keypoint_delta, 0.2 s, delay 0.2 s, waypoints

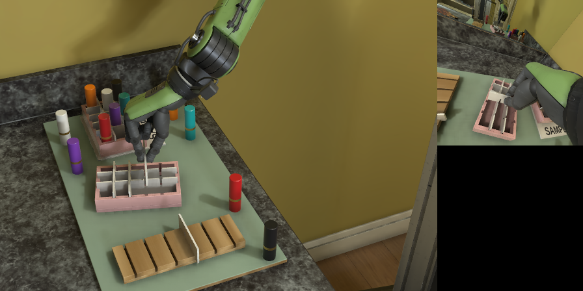R -129 721 913, -9 98 -19, -100 -9 2, 0, tips 15 38 124, 17 52 126, 6 44 66, -10 41 59. Base. Camera 814, 0 61 79, 100 0 0

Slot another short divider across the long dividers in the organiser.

R499519498499500503499500504t502507498i501496499m500499501r500500500 B500500500
